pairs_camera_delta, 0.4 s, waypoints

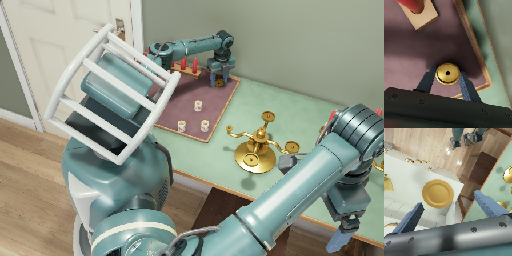R 222 151 662, -4 70 71, -20 -70 68, 110. L 116 -201 1632, -4 70 71, 90 -28 33, 49. Base. Camera 1040, 4 -70 -71

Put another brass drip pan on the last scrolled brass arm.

R: position x=+0 y=+0 z=+0 | L: position x=+6 y=+33 z=-141 rotation rx=-0.1 ry=+0.3 rz=-0.4 grip=-5
